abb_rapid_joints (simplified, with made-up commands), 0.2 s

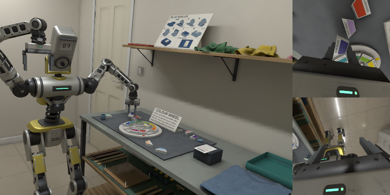R joints -8 144 54 96 -29 108 -132, 283 -190 450, 0 0 -100, 0 -100 0, 110. L joints 51 138 -86 115 -73 58 106, 102 567 82, 0 1 -100, 74 67 0, 37. Torso joints 385. Base. Camera 1522 -562 598, -73 65 -20, 65 76 9
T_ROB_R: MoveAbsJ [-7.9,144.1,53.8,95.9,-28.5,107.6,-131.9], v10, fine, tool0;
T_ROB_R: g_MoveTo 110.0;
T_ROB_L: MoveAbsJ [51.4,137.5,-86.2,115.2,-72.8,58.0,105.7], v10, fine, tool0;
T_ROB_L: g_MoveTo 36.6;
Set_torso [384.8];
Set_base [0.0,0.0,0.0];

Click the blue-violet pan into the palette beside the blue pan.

T_ROB_R: MoveAbsJ [-7.9,144.2,53.8,95.6,-28.4,107.8,-132.0], v10, fine, tool0;
T_ROB_L: MoveAbsJ [47.3,134.8,-79.3,123.2,-75.8,57.2,124.6], v300, fine, tool0;
T_ROB_L: g_MoveTo 1.0;
Set_torso [383.5];
Set_base [-0.1,0.0,0.0];
